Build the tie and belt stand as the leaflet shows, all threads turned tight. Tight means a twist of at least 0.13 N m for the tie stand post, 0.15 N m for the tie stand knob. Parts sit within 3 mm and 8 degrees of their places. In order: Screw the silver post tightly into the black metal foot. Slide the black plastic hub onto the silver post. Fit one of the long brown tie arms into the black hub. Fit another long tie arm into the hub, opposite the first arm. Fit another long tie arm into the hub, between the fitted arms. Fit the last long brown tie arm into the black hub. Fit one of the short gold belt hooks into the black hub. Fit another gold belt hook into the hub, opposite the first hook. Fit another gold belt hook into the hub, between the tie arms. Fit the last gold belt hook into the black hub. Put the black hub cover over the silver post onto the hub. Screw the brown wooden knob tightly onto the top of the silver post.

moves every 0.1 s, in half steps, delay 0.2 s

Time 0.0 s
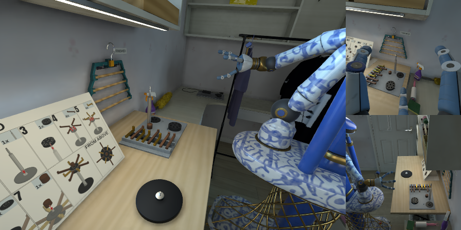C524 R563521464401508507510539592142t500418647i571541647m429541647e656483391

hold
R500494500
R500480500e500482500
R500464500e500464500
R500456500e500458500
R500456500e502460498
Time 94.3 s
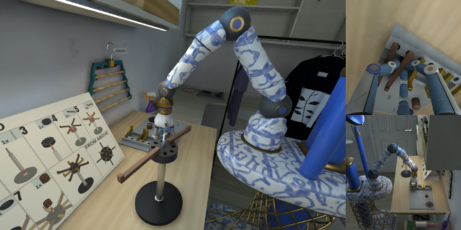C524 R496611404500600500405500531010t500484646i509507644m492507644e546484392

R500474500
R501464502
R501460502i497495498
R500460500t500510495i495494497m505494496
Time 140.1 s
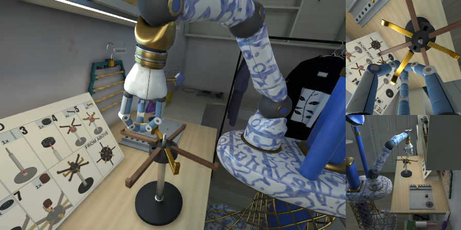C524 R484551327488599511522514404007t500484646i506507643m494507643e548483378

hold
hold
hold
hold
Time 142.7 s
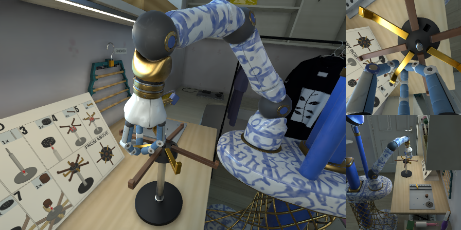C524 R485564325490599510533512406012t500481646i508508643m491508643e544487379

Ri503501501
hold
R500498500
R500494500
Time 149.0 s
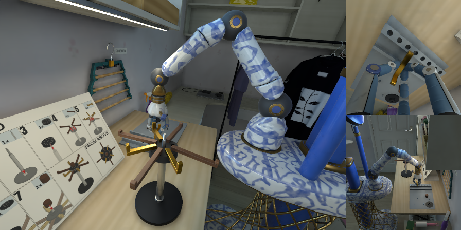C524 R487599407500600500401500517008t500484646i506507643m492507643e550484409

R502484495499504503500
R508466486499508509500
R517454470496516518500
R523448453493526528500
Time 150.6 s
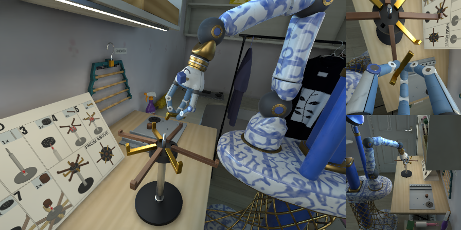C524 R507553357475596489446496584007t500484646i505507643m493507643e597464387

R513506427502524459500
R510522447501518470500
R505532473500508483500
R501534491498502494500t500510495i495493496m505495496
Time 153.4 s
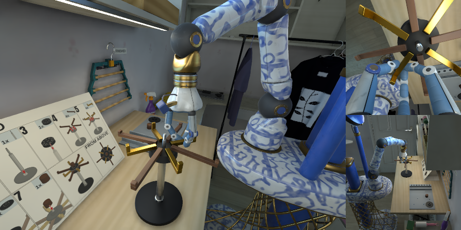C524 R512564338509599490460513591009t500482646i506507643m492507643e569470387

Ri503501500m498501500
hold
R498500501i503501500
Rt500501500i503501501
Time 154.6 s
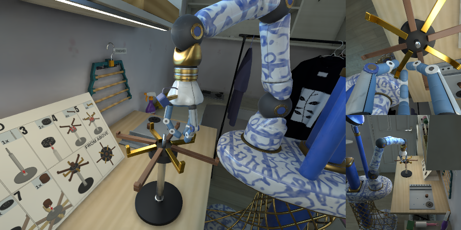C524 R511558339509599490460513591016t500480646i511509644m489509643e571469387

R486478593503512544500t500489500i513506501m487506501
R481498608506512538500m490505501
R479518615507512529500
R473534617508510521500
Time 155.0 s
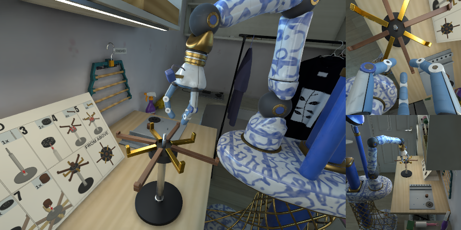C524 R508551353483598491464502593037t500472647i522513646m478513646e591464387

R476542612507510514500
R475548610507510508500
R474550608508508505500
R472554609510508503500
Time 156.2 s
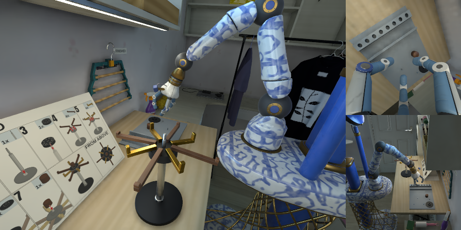C524 R490581427468594509484485598047t500468646i527516646m473516646e572470405

R467542613491510476500
R470542607490508474500
R473538598491506476500
R478536579492506479500
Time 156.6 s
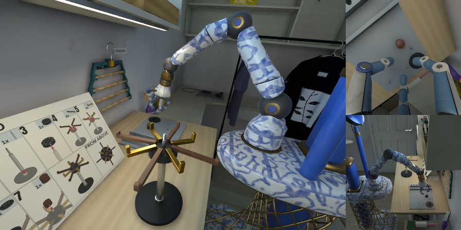C524 R483591452483598506489492599047t500468646i527516646m473516646e557484422

R483538558494506485500
R490540531499504492500
R496538512
R499522503
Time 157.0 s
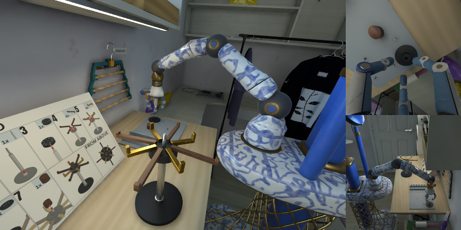C524 R479599470499600500493500600047t500468646i527516646m473516646e545503434

R500506500
hold
hold
hold
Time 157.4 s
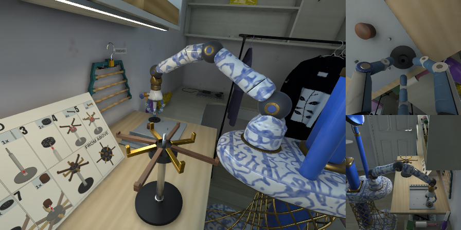C524 R478605472500600500493500600047t500468646i527516646m473516646e543507435

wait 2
R500512500m501499500
R503526501t500504499i495497499m505497499
R503530501t500502500i499499500m501499500
R501526502t500502500i498498500m503498500
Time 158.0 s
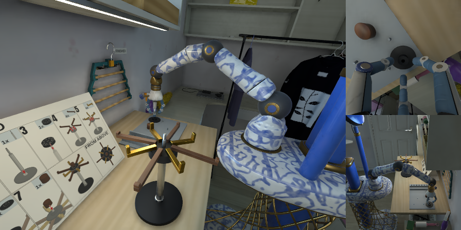C524 R478606472500600500493500600047t500468646i527516646m473516646e543508435

R500524500t500506499i493496498m507496498
R500522500t500501500i499499500m501499500
R500514500t500499501i502501501m498501501
hold
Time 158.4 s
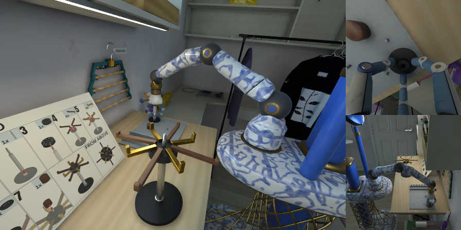C524 R479612472500600500493500600039t500472646i524514646m477513646e541510436

Rt500500501i499500501m501499501
Rt500503501i493496501m504498501
Ri495497500m504498500
Rt500504500i496497500m505497500
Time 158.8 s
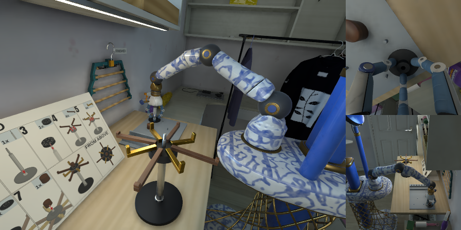C524 R479613472500600500493500600038t500473646i524514646m476514646e541511436

Rt500505500i496498500m505497500
Rt500505500
Rt500501500i497499499m503499499
Rt500504498i492496496m508496496
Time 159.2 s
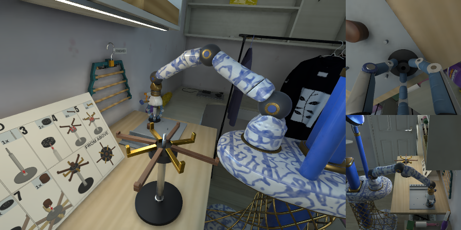C524 R479613472500600500493500600027t500478646i519510647m481511647e541511436

Rt500508496i487493493m513493493
Rt500509496i487493493m514492493
R500500500m513493493
R500490500
R500478500
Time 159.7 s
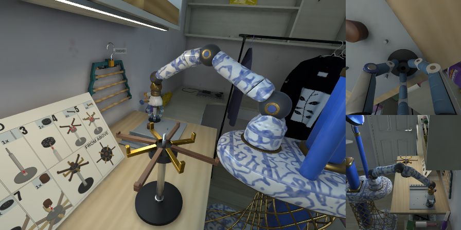C524 R479614472500600500493500600024t500480646i517510646m482510646e541511436

R502470499
R500466500
R500466500
R500472500
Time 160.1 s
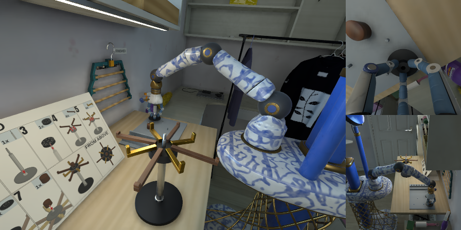C524 R479610472500600500493500600024t500480646i517509646m483509646e542509436

R500484500
hold
hold
hold
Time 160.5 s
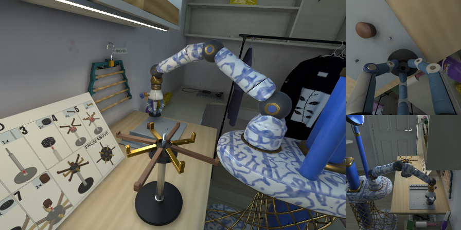C524 R479604472500600500493500600024t500480646i517509646m483509646e543506435

R502482493501498502500
R504466482501496504500
R508462463504492509500
R509464443506486515500e543430471
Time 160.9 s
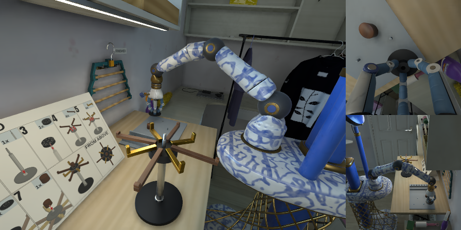C524 R479601471499600501492499600024t500480646i517509646m483509646e544505434

R510458419510480520500e555418458
R515454403514476525500
R517454391514476525500
R516454389512474521500
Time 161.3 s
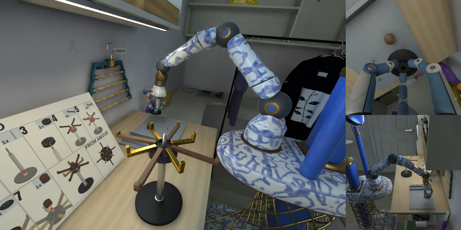C524 R480592456485599506481491598024t500480646i517509646m483509646e553490427

R516452389511474517500
R518452389507474512500
R517452391505474507500
R517452391504474505500
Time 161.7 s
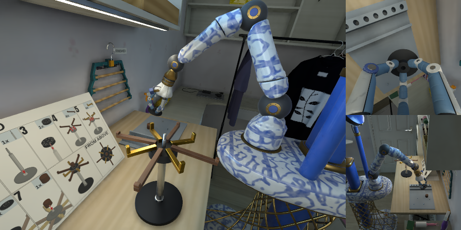C524 R484581432467594511465477591023t500480646i517509646m483509646e566474411

R516450389503474501500
R517448391499474498500m512494494
R515450392499472496500
R515450392500472494500
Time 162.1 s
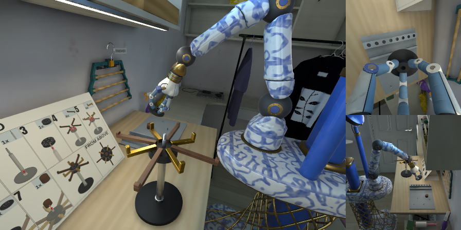C524 R488570407462592508448472581023t500480646i517509646m483509646e579467399

R514450390500472489500
R512450389503472484500
R512452389503472480500
R509454388504470475500
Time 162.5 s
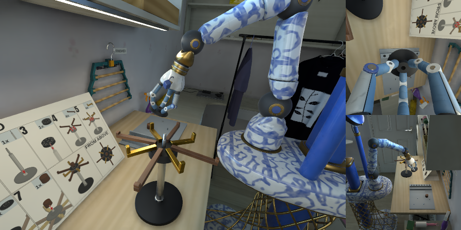C524 R492559383466594501431474568023t500480646i517509646m483509646e587465392

R508456390506468470500
R508462395507470467500
R507474410504476471500
R504488426502482476500
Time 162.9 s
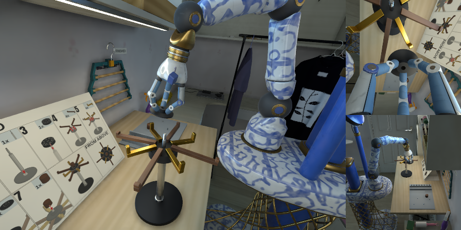C524 R495549358484599500413486548023t500480646i517509646m483509646e580467390

R504506447499490485500
R503520467500496494500e471514498
R503514484
hold
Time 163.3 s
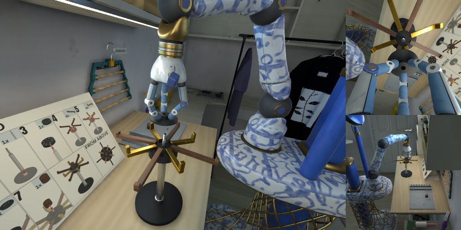C524 R497548343499600501407499538023t500480646i517509646m483509646e566472387

R500500500498500501500
hold
hold
hold
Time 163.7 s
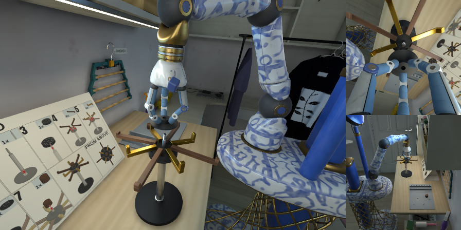C524 R497549342499600500407499537023t500480646i517509646m483509646e564473388

Rm512495494
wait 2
R501500485
R504500471
R503502463
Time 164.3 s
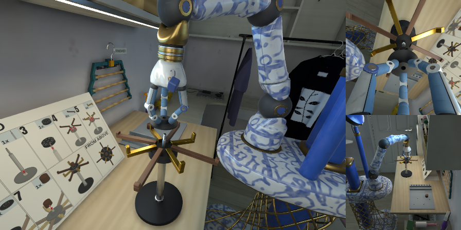C524 R497549342499600500407499537024t500480646i517509646m483510646e564473388

R504502460
R504504464
R504504475
R502508489
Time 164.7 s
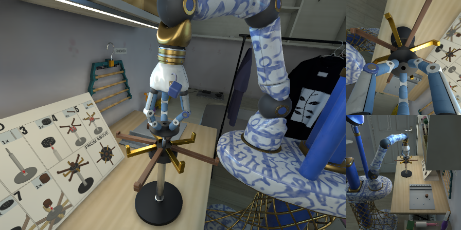C524 R498550333499600500407499537024t500480646i517509646m483510646e561474385

R501512497
R500514500
R500514500
hold
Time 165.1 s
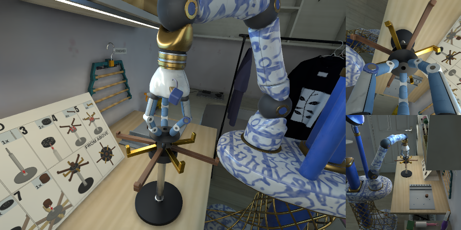C524 R498552331499600500407499538024t500480646i517509646m483510646e560475383

hold
hold
hold
R498512501
R498524501
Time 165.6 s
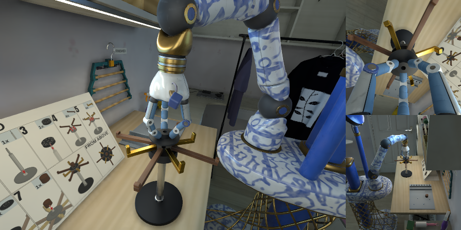C524 R498554331499600500407499537024t500480646i517509646m483510646e560475383

R500524500
R503522501
R500524500m512493495
hold
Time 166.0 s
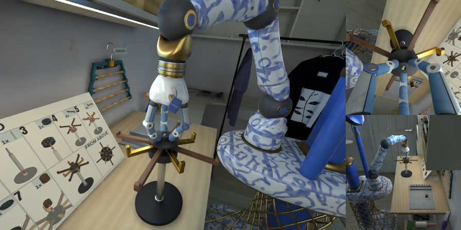C524 R499557331499600500407499537023t500480646i517509646m483510645e559475383

hold
hold
hold
Rt500505498i492496497m509496497
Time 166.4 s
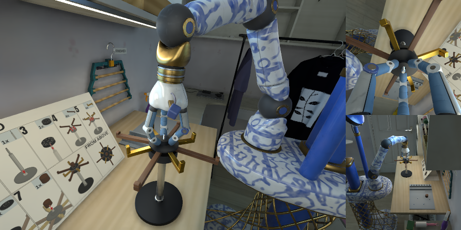C524 R498559331499600500407499537024t500480646i517509646m483510646e558476383

Rt500501499i498499499m502499499
Rt500499500i501500500m499500500
Rt500499500i501501500m499501500
Rt500498500i502501500m498501500
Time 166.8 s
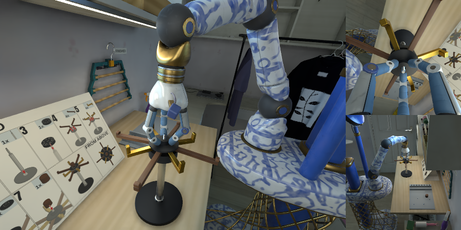C524 R498559331499600500407499537025t500479646i518510646m482510646e558476383

Rt500497500i502501500m498501500
Rt500492500i507504500m494504500
Rt500491501i508505500m492505500
Rt500491501i508505500m492505500
Rt500493501i506504501m494504501
